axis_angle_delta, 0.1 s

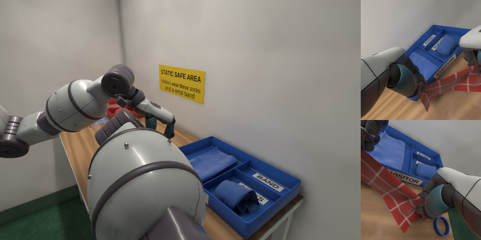R 517 -52 77, 0 0 -100, 95 -30 0, 0, tips 22 48 153, 31 64 155, 5 58 153. L 573 109 153, 0 -1 -100, -95 32 0, 0, tips 21 -49 154, 29 -62 155, 6 -59 154. Base. Camera 283 -411 477, 54 76 -36, 82 -58 1

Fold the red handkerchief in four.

right position: 1.2 -0.8 1.2; rotation: 0.07 0.03 1.00 5.0; thumb: 0.4 3.3 -1.5; index: -0.3 -2.3 -1.1; middle: 0.2 -0.7 -0.4
left position: 0.1 0.0 0.1; rotation: 0.06 0.06 1.00 3.3; thumb: 0.5 -3.4 -1.5; index: -0.1 2.3 -1.1; middle: 0.1 1.0 -0.5
base: 0.0 0.0 0.0
